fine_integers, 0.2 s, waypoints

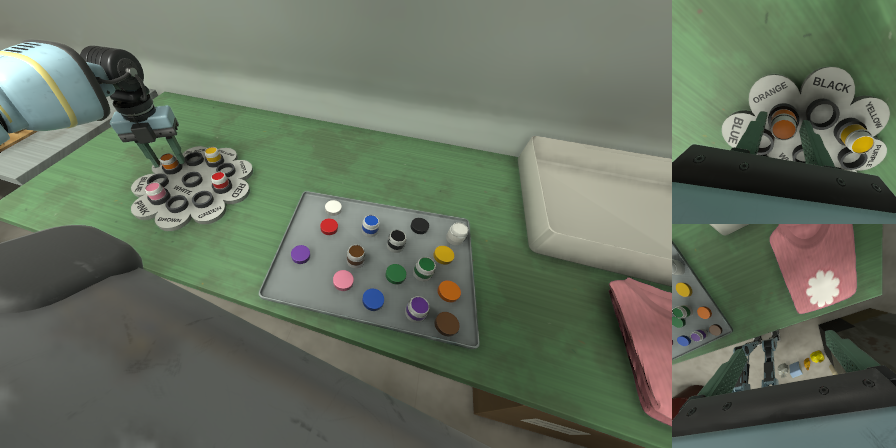R 394 -303 1083, 0 0 -100, 0 -100 0, 110. L 491 633 890, 0 0 -100, 63 -77 0, 47. Base. Head 25 52. Camera 179 32 1313, 56 26 -78, 42 -91 0
39411,-30298,108313,-31415,2,4,11000,49124,63291,88986,-29581,-10569,-41,4665,0,0,0,4352,9019

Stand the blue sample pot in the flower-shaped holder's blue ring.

39435,-30279,108307,-31415,1,2,11000,49122,63292,90186,-29596,-10568,-64,4665,-2,1,0,4348,9018
